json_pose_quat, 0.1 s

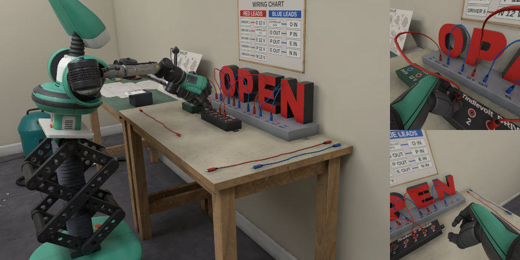R 487 -361 203, 51 49 -71, 69 -72 0, 6, tips 15 32 125, 16 61 125, 6 43 74, -10 40 66, -22 40 59. L 648 -101 60, 52 -45 -73, -66 -75 -1, 1, tips 17 -36 125, 16 -57 126, 7 -45 63, -10 -43 56, -22 -42 51. Base. Camera -259 -1800 578, 41 86 -31, 89 -45 -6
{"right": {"position": [0.487, -0.361, 0.203], "rotation": [0.141, -0.859, -0.345, -0.352], "gripper": 0.006, "thumb": [0.015, 0.032, 0.125], "index": [0.016, 0.061, 0.125], "middle": [0.006, 0.043, 0.074], "ring": [-0.010, 0.040, 0.066], "little": [-0.022, 0.040, 0.059]}, "left": {"position": [0.648, -0.101, 0.060], "rotation": [0.125, 0.869, -0.331, 0.347], "gripper": 0.001, "thumb": [0.017, -0.036, 0.125], "index": [0.016, -0.057, 0.126], "middle": [0.007, -0.045, 0.063], "ring": [-0.010, -0.043, 0.056], "little": [-0.022, -0.042, 0.051]}, "base": [0.000, 0.000, 0.000]}

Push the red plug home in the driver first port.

{"right": {"position": [0.488, -0.361, 0.202], "thumb": [0.015, 0.032, 0.124], "index": [0.015, 0.062, 0.125], "middle": [0.006, 0.043, 0.075], "ring": [-0.010, 0.040, 0.065]}, "left": {"position": [0.648, -0.103, 0.053], "rotation": [0.126, 0.870, -0.332, 0.342], "gripper": 0.000, "thumb": [0.015, -0.050, 0.120], "index": [0.019, -0.042, 0.120], "little": [-0.021, -0.042, 0.051]}}
